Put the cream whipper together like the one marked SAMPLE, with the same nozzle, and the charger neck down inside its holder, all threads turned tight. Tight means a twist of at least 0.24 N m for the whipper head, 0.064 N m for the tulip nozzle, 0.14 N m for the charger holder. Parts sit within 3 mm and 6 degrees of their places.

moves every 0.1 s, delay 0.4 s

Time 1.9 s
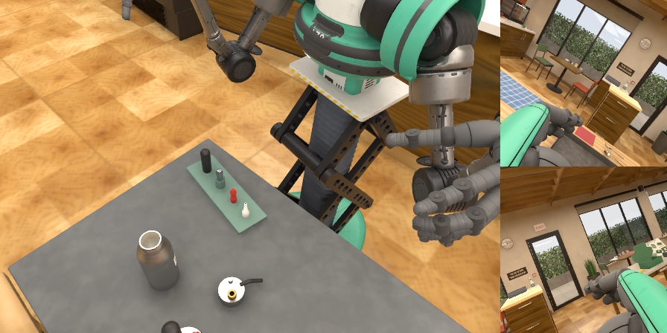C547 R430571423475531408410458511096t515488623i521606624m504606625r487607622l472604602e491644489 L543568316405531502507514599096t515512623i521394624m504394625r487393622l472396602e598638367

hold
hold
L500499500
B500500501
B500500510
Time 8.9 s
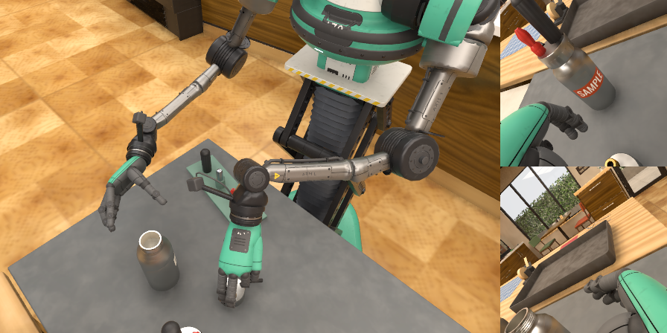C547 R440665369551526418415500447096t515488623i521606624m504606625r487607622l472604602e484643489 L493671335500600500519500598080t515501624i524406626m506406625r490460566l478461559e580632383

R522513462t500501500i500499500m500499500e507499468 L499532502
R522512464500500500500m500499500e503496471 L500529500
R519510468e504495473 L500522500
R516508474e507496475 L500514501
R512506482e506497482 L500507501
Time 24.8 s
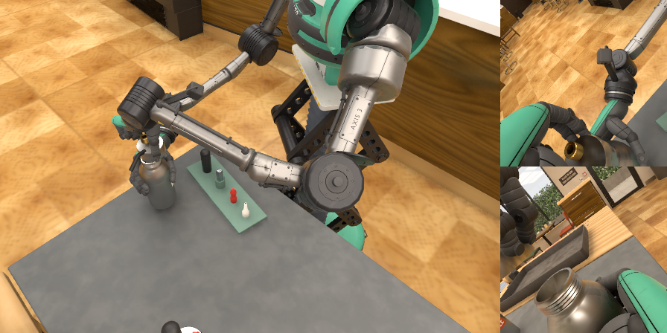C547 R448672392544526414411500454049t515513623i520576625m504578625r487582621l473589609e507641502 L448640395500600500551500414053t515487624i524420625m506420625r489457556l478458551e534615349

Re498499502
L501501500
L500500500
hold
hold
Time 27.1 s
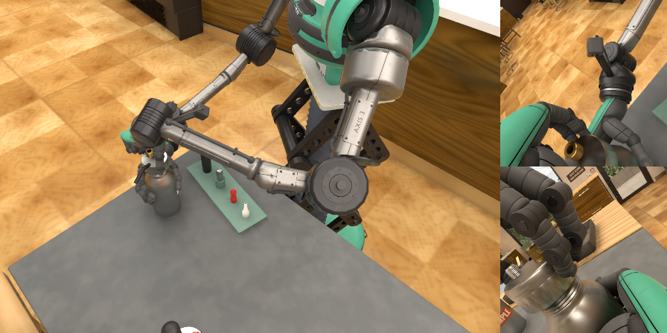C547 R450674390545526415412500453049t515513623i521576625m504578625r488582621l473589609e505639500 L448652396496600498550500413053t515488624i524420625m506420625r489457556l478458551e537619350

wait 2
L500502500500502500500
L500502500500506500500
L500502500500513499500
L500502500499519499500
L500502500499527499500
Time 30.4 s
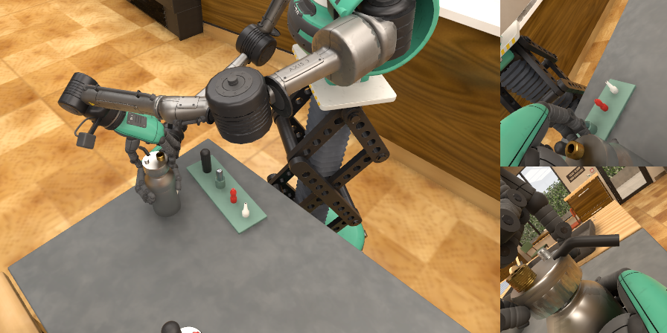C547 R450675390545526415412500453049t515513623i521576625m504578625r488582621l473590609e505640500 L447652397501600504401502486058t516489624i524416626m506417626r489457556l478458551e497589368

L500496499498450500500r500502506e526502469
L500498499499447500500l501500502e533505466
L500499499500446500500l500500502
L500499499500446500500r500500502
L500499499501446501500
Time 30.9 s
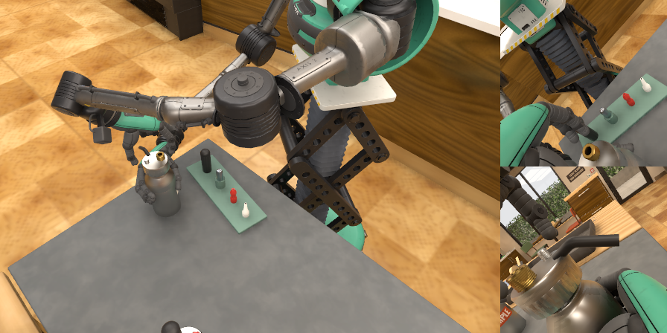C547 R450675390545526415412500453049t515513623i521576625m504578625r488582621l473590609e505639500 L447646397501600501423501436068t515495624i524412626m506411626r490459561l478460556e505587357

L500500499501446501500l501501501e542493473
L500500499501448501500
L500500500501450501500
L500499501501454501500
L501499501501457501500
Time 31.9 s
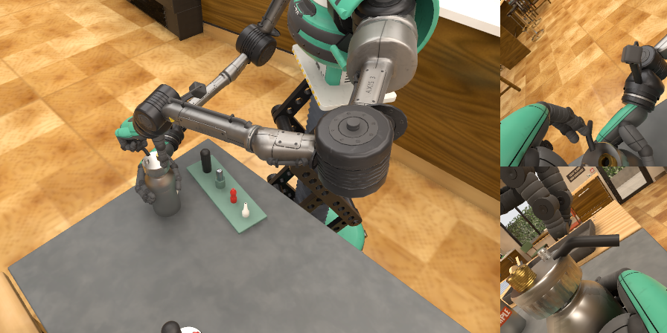C547 R450675390545526415412500453049t515513623i521576625m504578625r488582621l473590609e505640500 L448646396501600500581499442068t515495624i524412626m506411626r490460566l479461560e536583336

L499499500499447501500
L499500501499446500500e460510521
Rt501541490m501485495r500492499l499497501 L499501501499446500500
L500501501499446499500
L501503500499448499500e462514532
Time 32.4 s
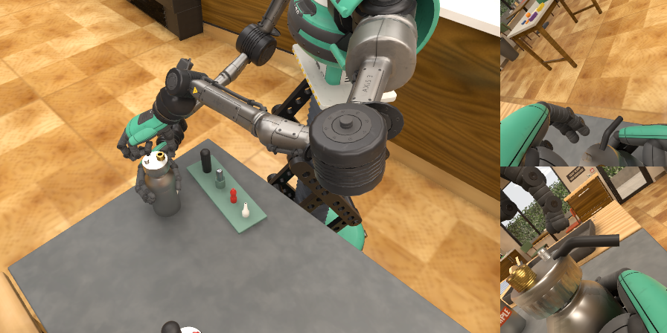C547 R450675390545526415412500453049t515513623i521576625m504578625r487583621l473590609e505639500 L448646396501600501598499521068t515495624i524412626m506411626r490460566l479461560e529586339

Rl500499500 L501506501499450499500e466507531
L501512501499459499500e473501526
L500515501499472499500e482498519
L500515500500484499500e489498512
L500512500e495497505
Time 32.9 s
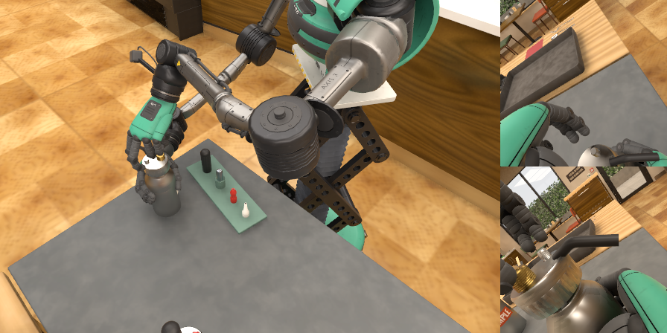C547 R450675390546525415412500453049t515513623i521576625m505578625r487583621l473589609e505640500 L448647396499600501540500592068t515495624i524412626m506411626r490460566l479461560e509591354

L500507499
hold
hold
L500500500t500499500i500498500
Lt500495500i500504500m501505500
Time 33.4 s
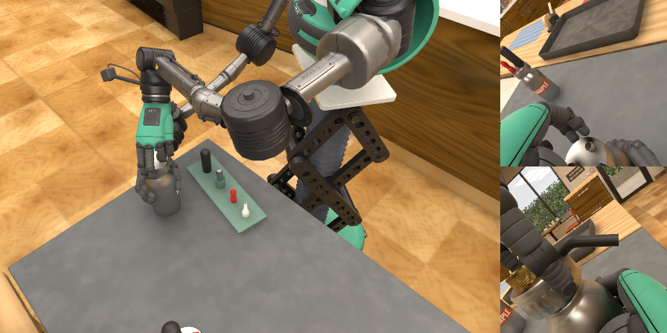C547 R450675390546525415412500453049t515513623i521576625m505578625r487583621l473588609e505639500 L448653396500600500504500600068t515495624i524412626m506411626r490460566l479461560e504590359

L501501500i500510500
Lt499495500m500505500
L501501500500501500500t499495500i500503500m500505500
L501500500500502500500i499499500m500505500
L501500500500502499500t500499500i499501499m500501499
L500500500500504499500t501483498i499511498m500507498r500500499l500499499
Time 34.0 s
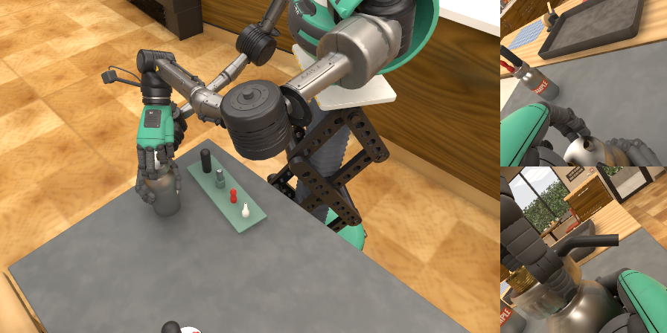C547 R450675390546525415412500453049t515513623i521576625m505578625r487583621l473588609e505639500 L448654396500600500504500600058t515490624i524419626m507416626r490460566l479461560e504590359

L500500500500509500500t502466493i499520497m499516496r500500497l501500497
L500500500500520500500t503456486i498525495m499521494
Rt502541490l501500500 L500499500500532500500t503461489i498521496m499518495r500500497l501500497e514490483
L500499499500543500500t502466492i498519497m500516496r500500497l501500497
L499499499500550501500t501474495i498516498m501513497e530485471
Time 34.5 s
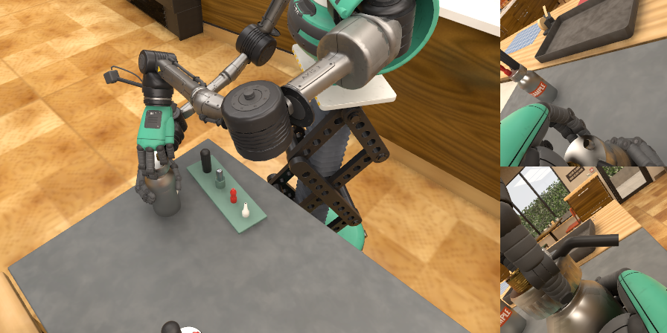C547 R450675390546525415412500453049t515513623i521576625m505578625r487583621l473588609e505639500 L448654396501600500512500599052t515487624i524419625m506420625r490460565l479461559e505590358

L499499499500553501500t500481497i499512499m501509499r500500497l500500498
L500499499500554500500t499486498i499509499m501506499r500499497l500500498
R500502500501500500500 L499499499500554500500t499490499i499507500m500505500l500500498e539488476
L499500500500553500500t499492499i499506499m500504499r500499497l500499498
L500499500500549501500t499493500m500503500r500499498
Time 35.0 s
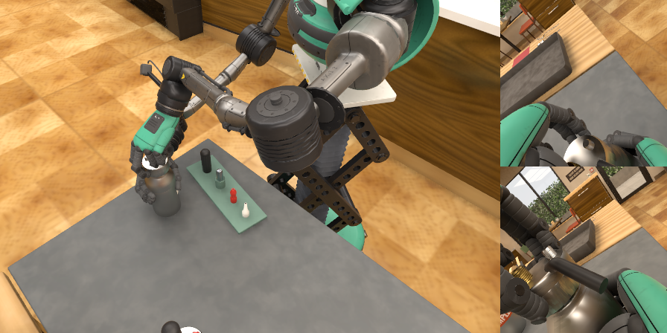C547 R450675390545525415412500453049t515513623i521576625m505578625r487583621l474589609e505640500 L448654396501600500578499563052t515487625i524420625m506420625r490460561l479461555e517584345

L500499500501545500500t499490499i500508499m501504499e516489493
L500499499501541500500t500485498i499511499m500507498r499498499l500499500
Rl499499500 L499499499501537500500t500480497i499513499m500510498
Ri499478496l499497501 L499499499501534500500t501480497l500499499
Rl499499500 L498499499501533500500t500482497l500499499
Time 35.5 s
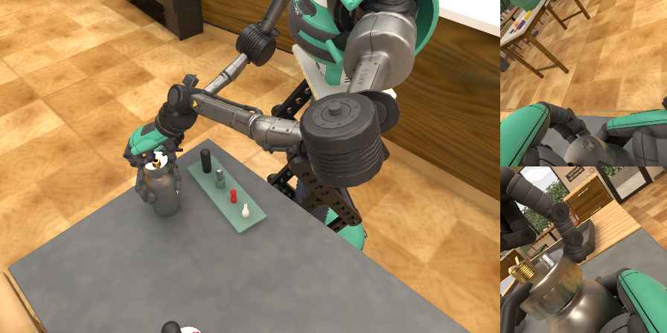C547 R450675390545526415412500453049t515513623i521576625m505578625r487583621l474589609e505640501 L448654396501600499597499477053t515488625i524419625m506419626r490459557l479460552e532579337

L498499499500535500500t500483498i499512499m500509499e488502505
L499499499500538500500t500484498i499511499m500508499
Rl501499500 L499500500500542499500t500485498i499510499m500507499
Rt502541490l500497501 L499500500500547499500t499487498i499509499m500506498e470511516
Rl500498500 L499500500500552499500t499488498i499508499
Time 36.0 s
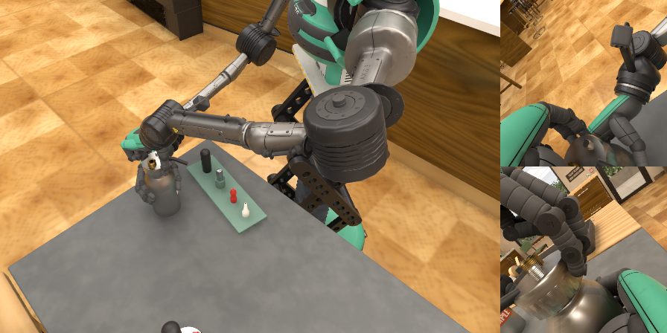C547 R450675390545526415412500453049t515513623i521576625m505578625r487583621l473588609e505639500 L448654396500600499563499423052t515487624i524420626m506420625r489457556l478458551e530577338

L500500501500554499500i499509499m501505499
L500500501499554498500t499487499i499510499m501506499e459505533
L500500501499554498500t499484498i499511499m500508499
L500499501499555499500t499483498
L500500501499555499500e468499538
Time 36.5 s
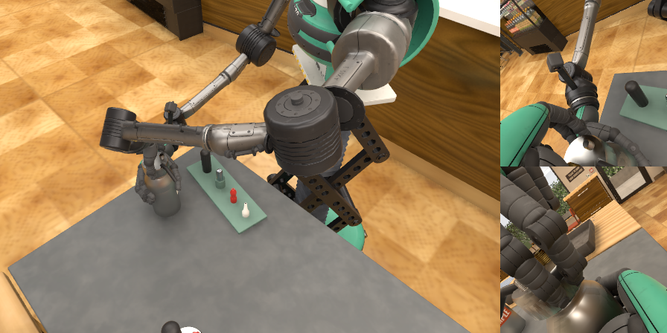C547 R450675390545526415412500453049t516513623i521576625m505578625r487583621l473587609e505640500 L448654396499600500482500402053t515488624i524419625m506420625r489457556l478458551e515583347

L500500501499553499500t500484498m500507499
L500499501498550499500t500485498i499509499
L500499501498542499500t500486498m501506499e488493521
L500499501499530500500
L500499501499518500500
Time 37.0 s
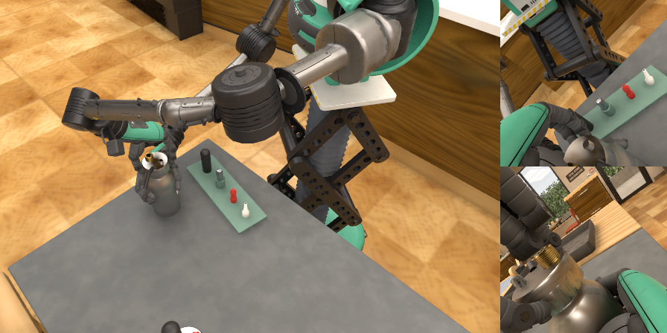C547 R450675390545526415412500453049t516513623i521576625m505578625r487583621l473587609e505640500 L448655396500600501409500460052t515488624i525420625m506420625r489457556l478458551e498583364

L500499501499508500500
Lt500486499i498508499m500505499
hold
L500499501500500500500
Lt500492500i500505500m500503500
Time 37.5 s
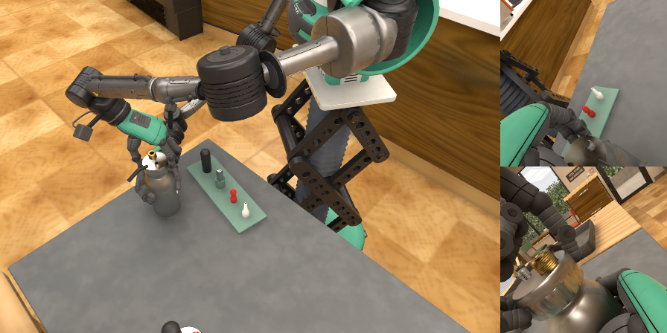C547 R450675390545526415412500453049t515513623i521576625m505578625r487583621l473587609e505639500 L448655396500600500400500506053t515488624i525420625m507420625r489457556l478458551e494581371

Lt500499500i500501500m500501500
L500499501500499500500t500501500i500499500m500499500
Lt500501500i500498500m500498500
L500496500500498500500t499502500i500498500m500498500
L500491500500497500500t500502500i500497500m500497500
L500487500500491500500t500506500i500494500m500493500r500501502l500501501
L500484499500481500500t500504500m500494500r500502506l500501503
L499485499500468500500i499497500r500501504
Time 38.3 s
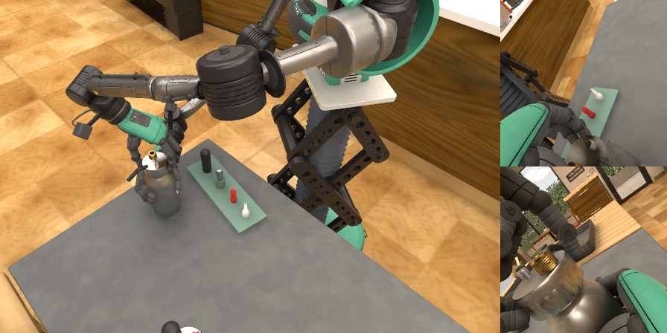C547 R450675390545526415412500453049t516513623i521576625m505578625r487583621l473587609e505639500 L448654397501600500400501505057t515490625i525418626m507418626r489457556l478458551e494581371

L499490499501456501500r501503504l501502506e514499477
L499496499501448500500r501502504l501501503e521499471
L499498498501445500500l500500503e528499466
L499499498501444500500r500500502l501500502
L500500499501443501500r500499501l501501502e539498462
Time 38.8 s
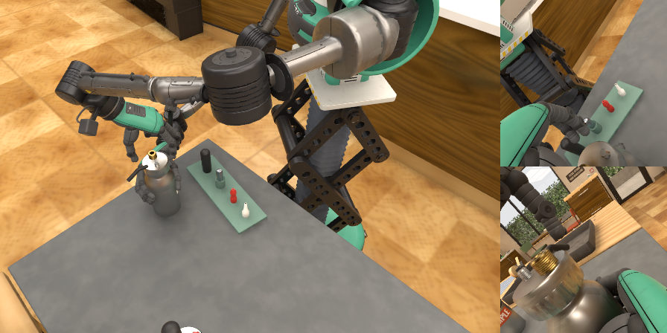C547 R450675390545526415412500453049t516513623i521576625m505578625r487583621l473587609e505640500 L448647397500600499408500462068t515495625i524412626m507412626r490459561l478460555e498580364

L500501499501443501500r499499502l501501502
L500500499501443501500
L500499499501445501500e540491475
L500499500501450501500
L500499500501454501500e527483487
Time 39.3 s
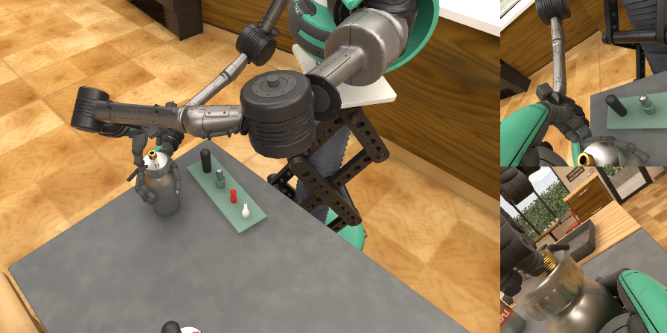C547 R450675390545526415412500453049t516513623i521576625m505578625r487583621l473587609e505640500 L448647396501600499484499401068t515495625i524412626m507412626r490460565l479461559e516579346

L500500500501459501500
L501499501501464501500
L501500502501467501500e507487499
L501500502500467500500
L500500501500466500500
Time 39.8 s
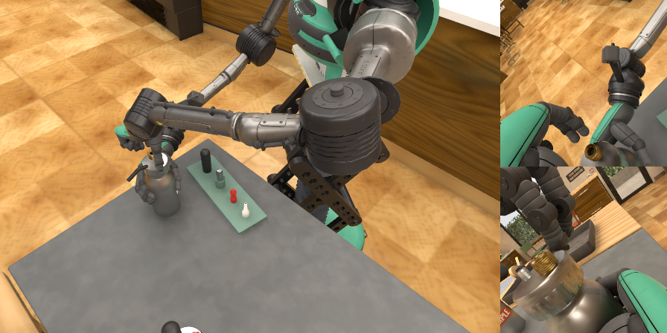C547 R450675390545526415412500453049t515513623i521576625m505578625r487583621l473587609e505639500 L448647396501600499566499425068t515495625i524412626m507412626r490460566l479461560e531573338

L500501500500464500500
L500500500500460500500e487502505
L499500500500452500500
L499500500500445500500
L499499501500443500500e458501524
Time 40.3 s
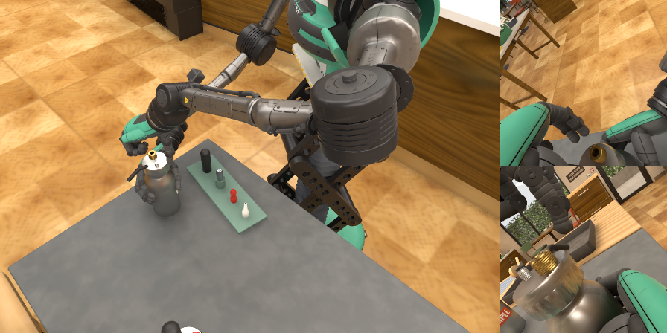C547 R450675390545526415412500453049t516513623i521576625m505578625r487583621l473587609e505639500 L448647396501600500598499478068t515495625i524412626m507412626r490460566l479461560e532570337

L500500501499443500500
L500500501499443500500e456504534
L501503501500444499500
L500505500500446499500
Rr501492499l501498500 L501510500500453498500e475516527
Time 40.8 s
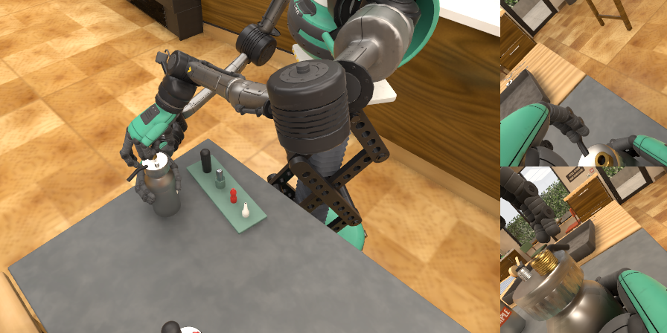C547 R450675390545526415412500453049t516513623i521576625m505578625r487583621l473587609e505639500 L448646396500600501575500566068t515495625i524412626m507412626r490460566l479461560e515571347

L501515501500465498500e482513522
L501517501500479499500
L501513500500490499500
L501509499
hold
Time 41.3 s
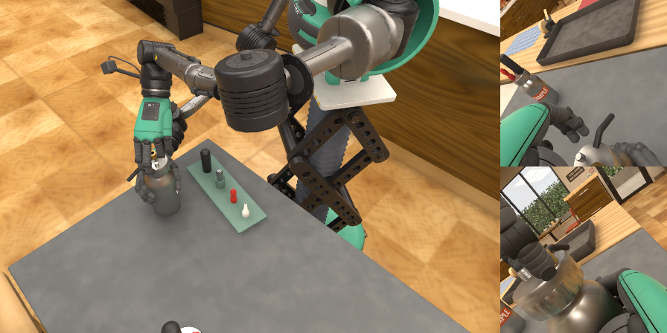C547 R450675390545526415412500453049t516513623i521576625m505578625r488583621l473586609e505640500 L448651396500600500497500600068t515495625i524412626m507412626r490460566l479461560e501578361

L500501500
hold
hold
Lt500496500i500504500m500505500
L500500500500501501500t500490500
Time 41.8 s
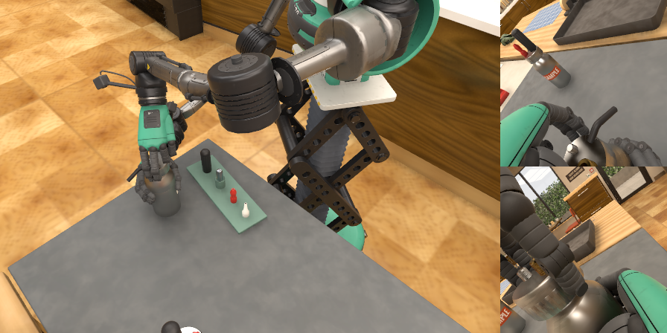C547 R450675390545526415412500453049t516513623i521576625m505578625r488583621l473586609e505639500 L448655396501600500489500599068t515495625i524412626m507412626r490460566l479461560e499580363

Li500504500m500505500
L500500500500501500500t500497500i500505500m500505500
L500500499500502500500t500503500m500505500
L500500499500503500500t500501500i500500499m500501500
L500500500500506500500t501481497i500506499m499507498r500500498l500500499
L500500500499513500500t502464492i499516498m499516496r500500497l500500497
L500500500499526500500t504454485i498523496m499522493l501500497
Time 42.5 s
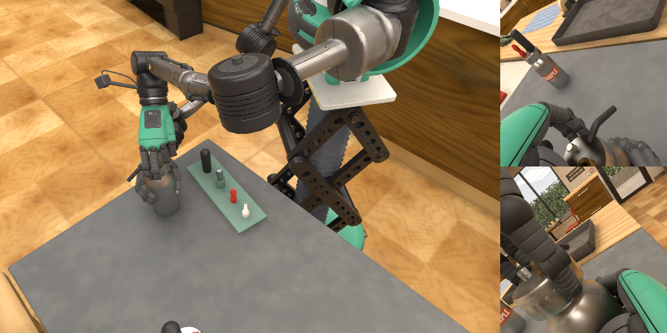C547 R450675390545526415412500453049t516513623i521576625m505578625r488583621l473586609e505639500 L448655396500600500490500600056t515489625i524417626m507418626r490460566l479461560e500580362

L499499499500539500500t502461489i498520497m500520494r500500497l501499497e516487480
L499499499500549500500t502465491i499519497m500518495r500500497l501499497
Rm499485495r501492499l499498501 L499499499500555500500t501473494i499515498m501514497e531485469
L500499499499557500500t501480497i500510499m501510498r500500497l500500498
L499499499499557501500t500485498i499507500m501508499r500499497l500500498e540491470
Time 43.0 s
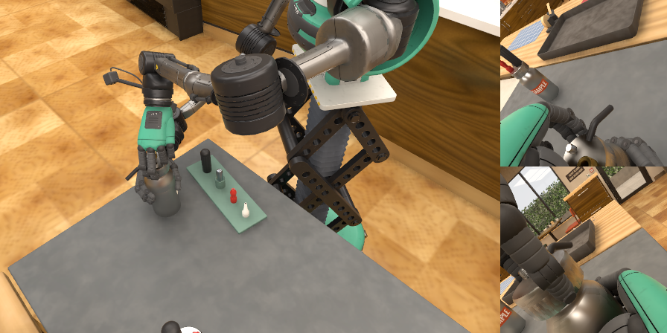C547 R450675390545526415412500453049t516513623i521576625m505578625r488583621l473586609e505639500 L448655396500600500519500598051t516486624i523419625m505420625r490460563l479461557e504577357

L499499500500557501500t500489499i499506500m500506499
Rl500499500 L499499500500556500500t500491499i499504500m500505499r500499498l500499498
L500499500500549500500t499493499m500504499r500499498e526493486
L500499500501542500500t500490499i500505500m500505499r500499499l500499499e514485496
L499499500501538500500t500485498i500508499m500508498r500498499
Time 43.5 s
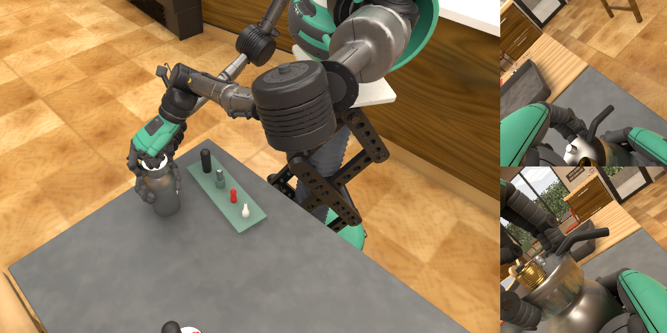C547 R450675390545526415412500453049t516513623i521576625m504578625r488583621l473586609e505639500 L448655396501600499593500538053t515487625i524419625m506420626r490460559l479460553e522572342

L499499500501532501500t500479497i499512499m500512498e496481505
L499498500500526501500t501477496m500512497e496486504
L498498499500524501500t501478497r500499499l500499499e499503500
L498499499500524500500t501480497i499510499m500510498e503520495
L499499499499527500500t500482498i499509499m501508498e503529496
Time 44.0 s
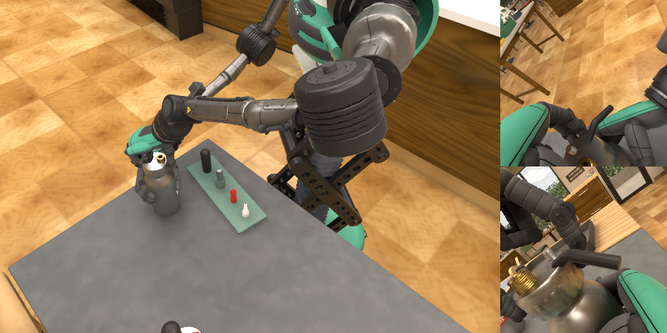C547 R450675390545526415412500453049t516513623i521576625m504578625r488583621l473587609e505640501 L448655396501600499591499458053t515487624i524419625m506420625r490458557l478459552e528565340

L500500499499533500500t499483498i500508499e500533498
L500500499499538500500t498484498i500507499m501507498e492532503
L500500499500544499500t498485498
L500500500499551499500t498486498
L500500500499556499500
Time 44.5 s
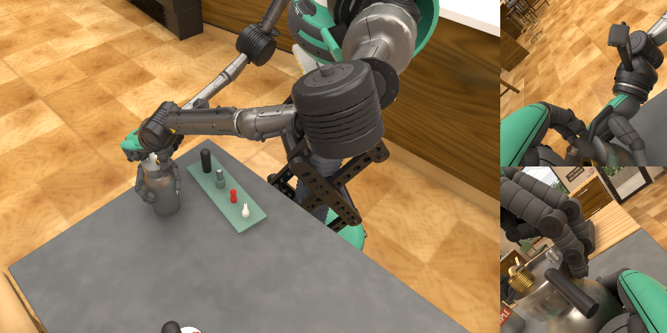C547 R450675390545526415412500453049t516513623i521576625m504578625r488583621l473587609e505639500 L448655396500600499562499422052t516487625i523420625m506420625r490457556l478458551e528574339

L501500501499558499500t499485498e459508532
L501500501499558499500
L501500500498558499500e462501539
L501500500498556499500t499484498i499508499e465496539
L501500500498553499500
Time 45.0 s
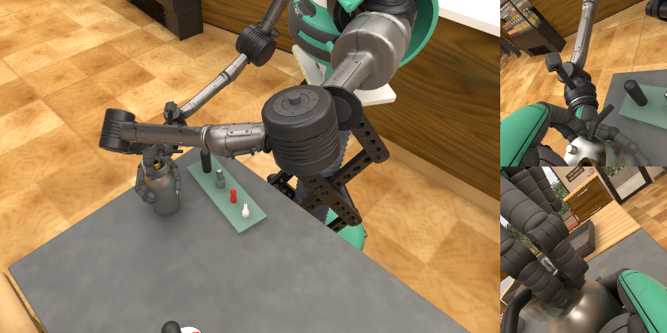C547 R450675390545526415412500453049t516513623i521576625m504578625r488583621l473587609e505640501 L448655396499600500480500402053t516487624i524419625m507420625r490457556l478458551e512583349

L501500500498545499500
L501499500498532499500e489495518
L501499500498519500500
hold
hold
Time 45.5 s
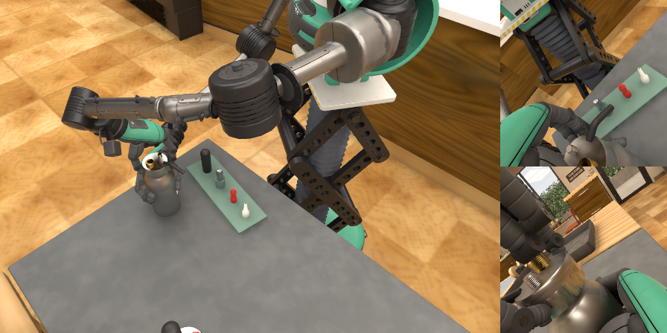C547 R450675390545526415412500453049t516513623i521576625m504578625r488583621l473587609e505640500 L448655397499600502407500463053t515487624i524420625m507420625r490457556l478458551e497583366

hold
Lt500492500i499504500m500504500
Lt501500500i500501500m500501500
Lt500501500i500499500m500499500
L500497499499499500500t500501500i500498500m500498500
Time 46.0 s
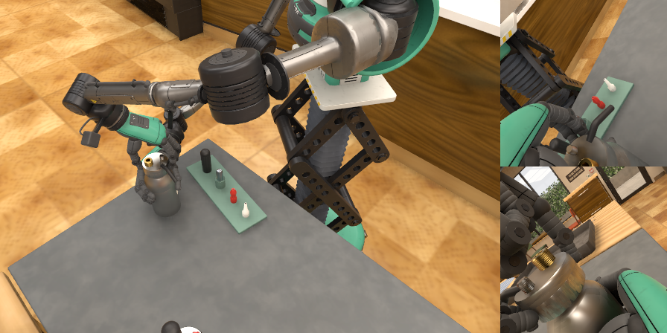C547 R450675390545526415412500453049t516513623i521576625m504578625r488583621l473587609e505640500 L448655397500600500401500485053t515488624i524420625m507420625r490457556l478458551e496581369

L500493499500497500500t499501500i500497500m500497500
L500488500500494500500t500502500i500497500m500497500
L500485500500485500500t500505500i500494500m500494500r500502503l500501503
L499484499500473500500t500504500r500501503
L499488499501460500500r500502506l501502506e517497476
Rm501485495r499492499l501499500 L499493499501450500500m499499500l501501503e525495469
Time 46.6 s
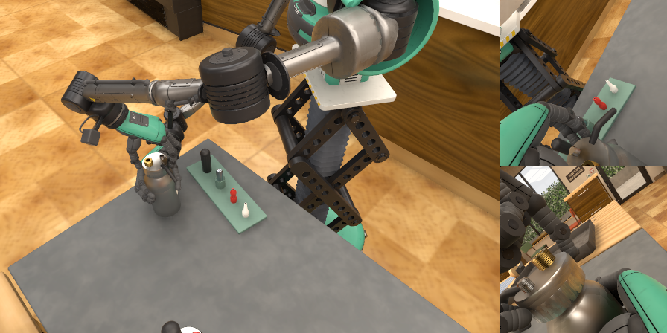C547 R450675390545526415412500453049t516513623i521576625m504578625r488583621l473587609e505639500 L448652397500600500402500481059t515491625i524417625m507417625r490457556l478458551e496580368

L499497499501445500500e530497465
L499499499501443500500r500500502l500500502
L500500499501443501500r500500502e541497464
L500499499502443501500
L500499498502443501500r500500502l500500501
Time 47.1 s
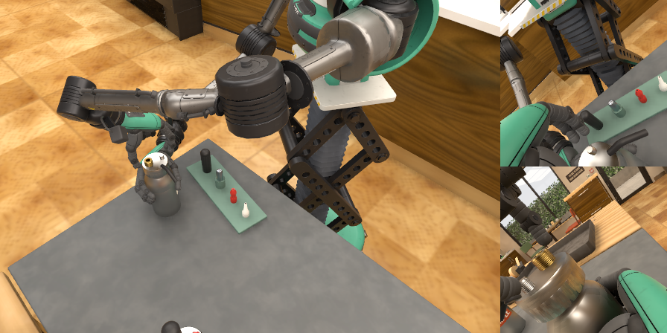C547 R450675390545526415412500453049t516513623i521576625m504578625r487583621l473587609e505640500 L448647397500600499440499420068t515495625i524412625m506412625r490459562l478460556e506578355

L500500499501445501500l500500501e539487478
L500499500501453502500e528481486
L500499501501461502500r500501501
L500500501501465501500l501501501
L501500501501466500500
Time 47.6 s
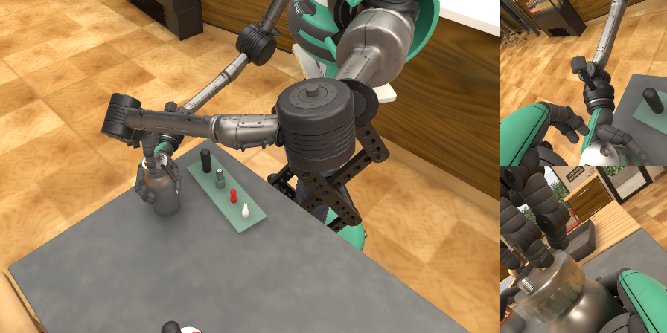C547 R450675390545526415412500453049t516513623i521576625m505578625r487583621l473587609e505639500 L448647396501600499538499407068t515495625i524412625m506412625r490459565l478460558e526575340

L501500501501467500500e506500497
L501500501501467500500
L500501500500464500500
Rl499499500 L499499500500459500500
L499500500500454500500
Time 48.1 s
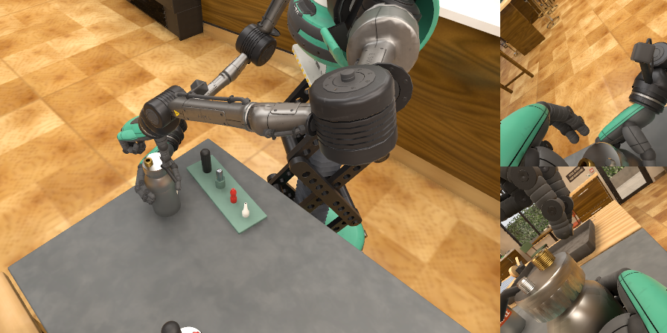C547 R450675390545526415412500453049t516513623i521576625m505578625r487583621l473587609e505640500 L448647396500600500586500450068t515495625i524412625m506412625r490460566l479461560e533569337

L499500500500449500500e469502515
L499500501500445500500
Rr501492499l500498501 L499500501500443500500e455502528
L501503501500443499500
L501504500499445499500e460508533
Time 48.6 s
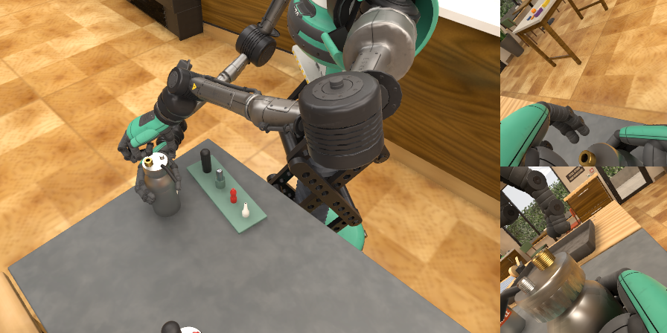C547 R450675390545526415412500453049t516513623i521576625m505578625r487583621l473587608e505640501 L448647396500600500597500524068t515495625i524412625m506412625r490460566l479461560e526572340

Rl500499500 L501507501499448499500e466511532
L501512501500459499500e475513526
L501517501500471499500
L501516500500484499500
L500511500
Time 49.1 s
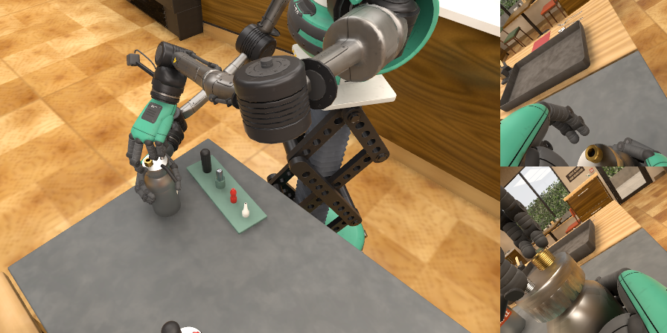C547 R450675390545526415412500453049t516513623i521576625m505578625r488583621l473587609e505639500 L448648396499600500533500595068t515495625i524412625m506412625r490460566l479461560e506575355

L500506499
L500502499
hold
hold
Lt500496500i500506500m500505500
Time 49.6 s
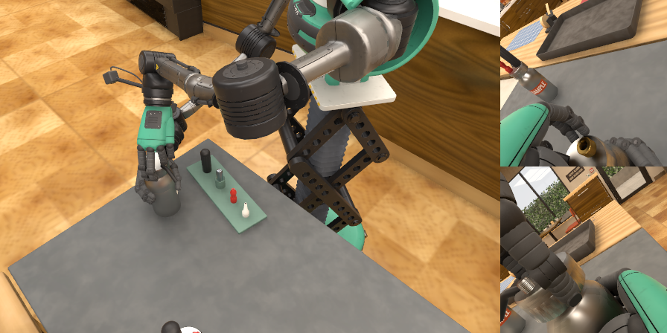C547 R450675390545526415412500453049t516513623i521576625m505578625r488583621l473587609e505640501 L448655396500600500506500600068t515495625i524412625m506412625r490460566l479461560e501581360

L500500500t500491500
L501501500500501500500t500491500i500506500m500505500
Lt500497500i500505500m500505500
L501501499500502500500t500498500i499502501m500502500
Lt501481497i499510499m500509498r500500498l500500498
L500500500500504499500t502462491i498518498m500516496r500500497
